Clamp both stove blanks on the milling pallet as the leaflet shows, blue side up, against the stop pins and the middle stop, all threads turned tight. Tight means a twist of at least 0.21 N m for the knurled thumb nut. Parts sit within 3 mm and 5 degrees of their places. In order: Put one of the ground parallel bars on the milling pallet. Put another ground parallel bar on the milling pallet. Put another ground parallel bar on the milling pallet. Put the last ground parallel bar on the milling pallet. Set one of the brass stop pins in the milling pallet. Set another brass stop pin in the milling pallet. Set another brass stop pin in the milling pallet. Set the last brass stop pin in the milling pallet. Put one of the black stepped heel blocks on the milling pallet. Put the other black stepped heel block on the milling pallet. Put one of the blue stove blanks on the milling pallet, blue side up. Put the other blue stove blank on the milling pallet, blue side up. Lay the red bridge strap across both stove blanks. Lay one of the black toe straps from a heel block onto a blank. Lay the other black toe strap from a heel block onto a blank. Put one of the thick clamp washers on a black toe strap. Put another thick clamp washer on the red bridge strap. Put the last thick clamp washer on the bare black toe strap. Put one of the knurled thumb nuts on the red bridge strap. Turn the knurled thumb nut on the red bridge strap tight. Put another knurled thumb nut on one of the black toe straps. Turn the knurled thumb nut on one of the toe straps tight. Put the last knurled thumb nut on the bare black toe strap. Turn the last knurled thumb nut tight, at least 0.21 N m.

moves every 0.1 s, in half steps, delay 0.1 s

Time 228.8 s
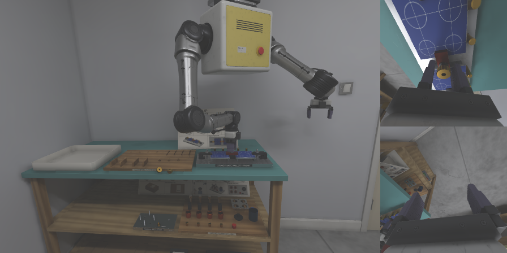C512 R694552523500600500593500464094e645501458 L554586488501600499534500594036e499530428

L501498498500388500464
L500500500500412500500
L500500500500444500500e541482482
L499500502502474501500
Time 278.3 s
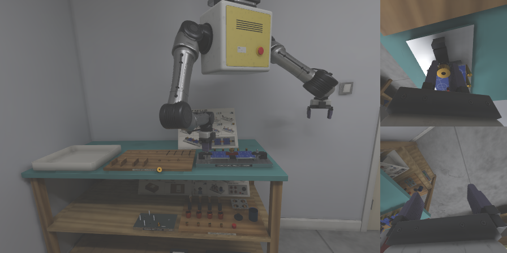C512 R694552523500600500593500464094e645501458 L519586491500600500558500582026e486525419

L504500498500626500500
L504500498500626500500e419498563
L504500498498626499500
L504500498498626499500
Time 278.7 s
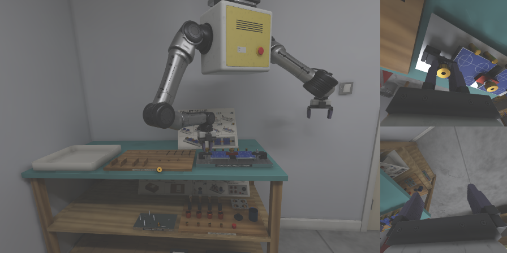C512 R694552523500600500593500464094e645501458 L520586491500600501600500506026e467525430

L504500498500626500500
L504500498500626500500
L504500498500626500500e451490573
L502500497500626500500
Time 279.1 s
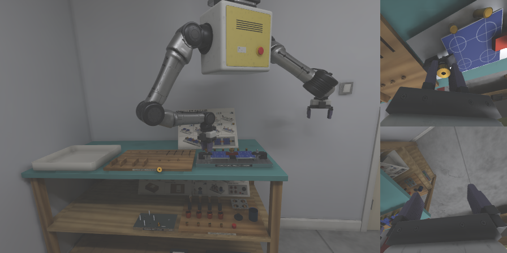C512 R694552523500600500593500464094e645501458 L520586491500600500567500426026e455524443

L502500497500626500500
L501500498500626500500
L503500499500626500500
L503500499500626500500
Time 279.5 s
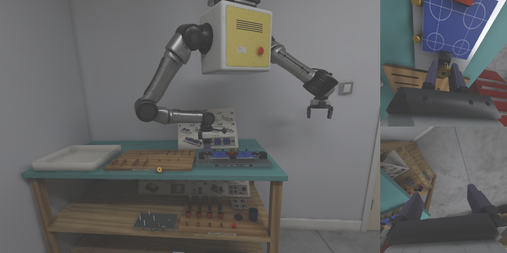C512 R694552523500600500593500464094e645501458 L520586491500600500484500401026e447521459

L503500499500626500500e479480589
L503500499500626500500
L503500499500626500500
L503500499501626498500
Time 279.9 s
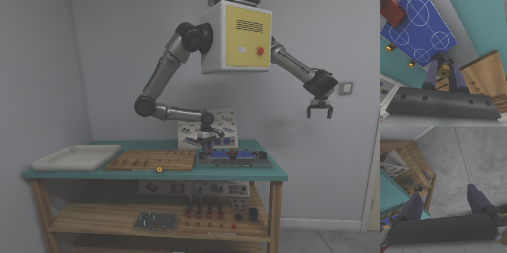C512 R694552523500600500593500464094e645501458 L520586491500600500413500451026e443517476

L503500499501626498500
L503500499500626500500
L503500499500624500500e510484557
L503500499500614500510e503496514
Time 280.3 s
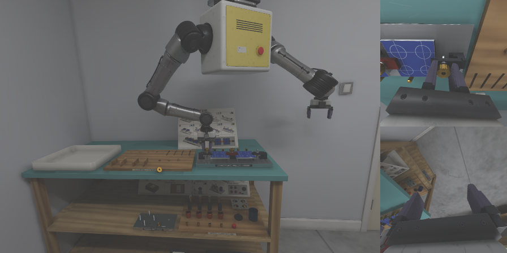C512 R694552523500600500593500464094e645501458 L519586491500600500407500537026e443511496

L503500499500576500500e499502494
L503500499500532500500
hold
hold
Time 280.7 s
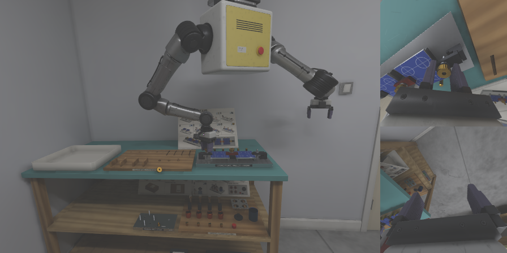C512 R694552523500600500593500464094e645501458 L520586491500600500433500574036e444510498

hold
L500500500501494498500e497504486
L502500501501456498500e491522431
L501500498500412500500
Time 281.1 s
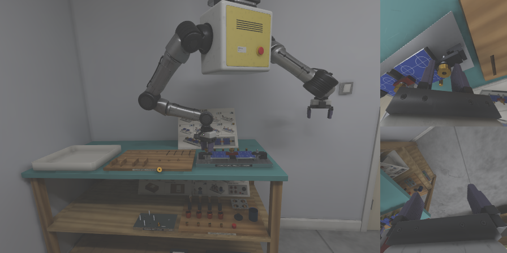C512 R694552523500600500593500464094e645501458 L520586491500600500430500571036e443511497

L499500497499384502500
L499500502500378500500
L499500502500378500500
L498500499500378500500
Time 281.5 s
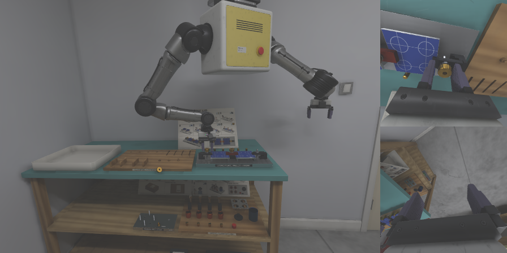C512 R694552523500600500593500464094e645501458 L520586491501600500400500499036e443517478

L500500500500378500500
L500500500502378501500
L500500500502380501500
L500500500500378500500
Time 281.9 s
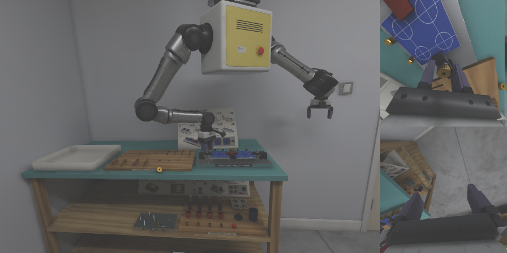C512 R694552523500600500593500464094e645501458 L520586491500600500436500423036e446521460

L500502500500378500500
L500502500500378500500
L503500499500380500500
L500500500500378500500
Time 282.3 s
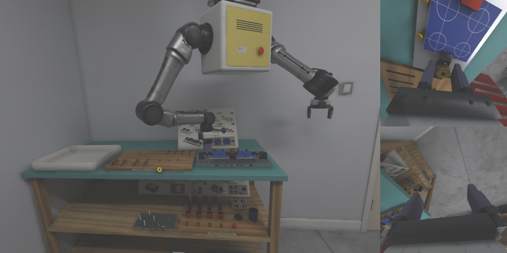C512 R694552523500600500593500464094e645501458 L520586491501600500517500401036e454523446

L500500500500378500500
L500500500500380500500
L500500500499380502500
L502500501499378502500
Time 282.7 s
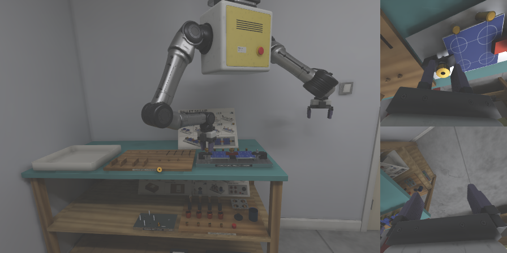C512 R694552523500600500593500464094e645501458 L520586491501600500586499448036e465525432

L502500501500378500500
L501500498500378500500
L500500500500380500500
L500500500500378500500e603492458
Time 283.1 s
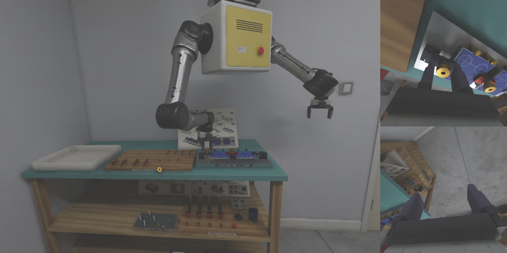C512 R694552523500600500593500464094e645501458 L520586491501600500595499532036e482525420

L500500500499380502500
L500498500499382502463
L502498501501408503500
L502500501502440501500e558488493
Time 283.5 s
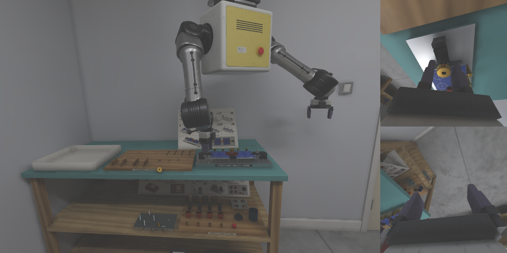C512 R694552523500600500593500464094e645501457 L520586491501600499539500592036e505523413

L499500502502472501500
hold
hold
hold
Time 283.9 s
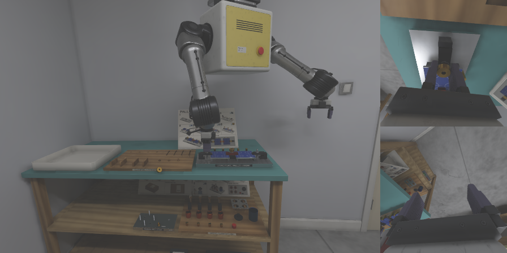C512 R694552523500600500593500464094e645501458 L520586491500600500521500598027e512521412

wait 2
L501500498500548500500
L500500500500594500500
L500500500498620499500
L500500500500622500500e380516535
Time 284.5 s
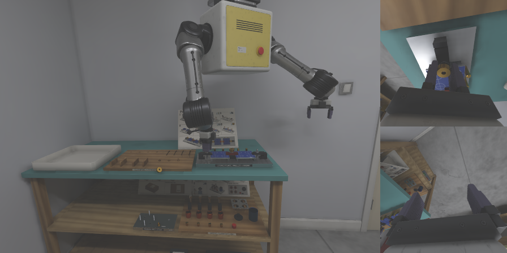C512 R694552523500600500593500464094e645501458 L520586491500600500551500586026e503523413

L500500500500622500500
L500500500500620500500
L502500501500622500500
L502500501500622500500
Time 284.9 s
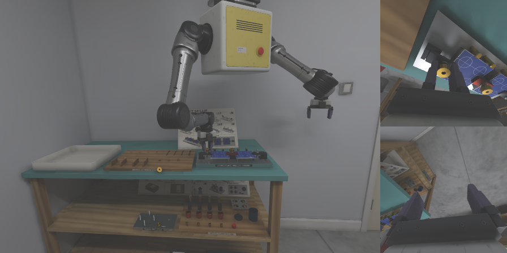C512 R694552523500600500593500464094e645501458 L520586491500600500598500518026e481525421

L502500501500620500500
L503500499500620500500
L503500499500620500500
L503500499500620500500e440492568
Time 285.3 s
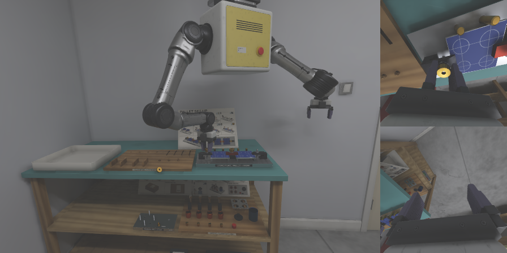C512 R694552523500600500593500464094e645501458 L519586491500600500578500437026e465525432

L503500499500620500500
L503500499500622500500
L504500498500620500500
L504500498498620499500
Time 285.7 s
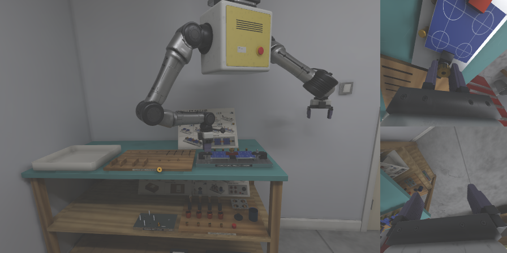C512 R694552523500600500593500464094e645501458 L519586491500600500503500400026e453523446

L504500498498620499500
L504500498498622499500
L504500498498620499500
L502500497498620499500
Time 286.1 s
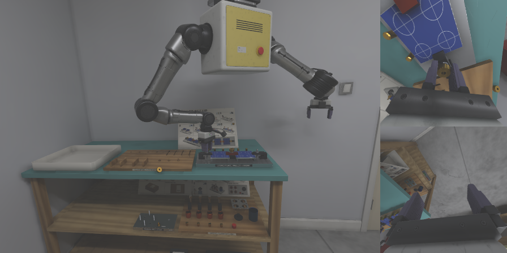C512 R694552523500600500593500464094e645501458 L519586492500600500427500432026e446521460

L502500497498620499500
L502500497498620499500
L502500497498622499500
L502500497498620499500
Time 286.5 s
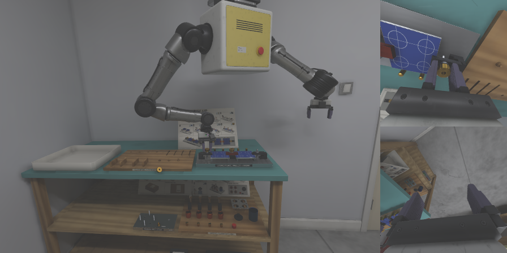C512 R694552523500600500593500464094e645501458 L520586492500600500401500511026e443517477

L502500497498620499500
L502500497498620499500
L502500497498622499500
L499500497498612499510
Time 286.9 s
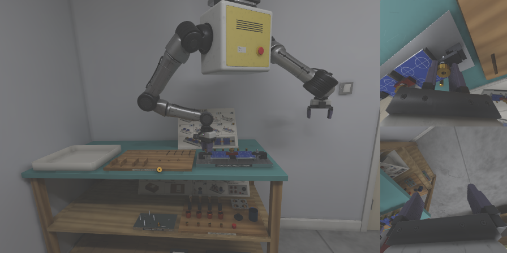C512 R694552523500600500593500464094e645501458 L520586491500600500443500582026e443511496

L499500497498572499500
L499500497498528499500
hold
hold
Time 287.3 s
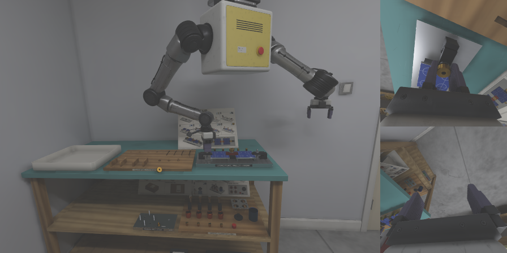C512 R694552523500600500593500464094e645501458 L520586491500600500494500600030e448506510

hold
L502500501500492500500
L502500501500452500500
L502500501500408500500
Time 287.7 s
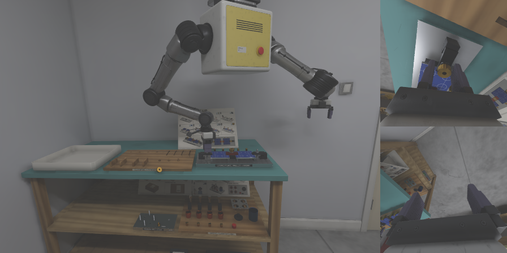C512 R694552523500600500593500464094e645501458 L520586491500600499492501600036e447506510

L498500499500384500500
L498500499502380501500
L500500500502380501500
L500500500499378502500
